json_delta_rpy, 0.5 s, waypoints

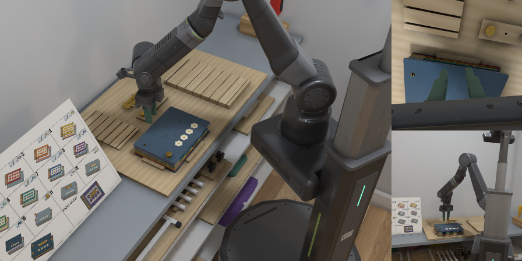R 331 402 899, 0 0 -100, 70 -71 0, 30. Base. Camera -764 841 1961, 63 -35 -69, -49 -87 -1

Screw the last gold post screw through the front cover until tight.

{"arm": {"position": {"x": 71.5, "y": -7.2, "z": -24.6}, "rotation": {"roll": 0.2, "pitch": 0.1, "yaw": 60.0}}, "base": {"forward": 0.0, "left": 0.1, "turn_left": 0.0}}
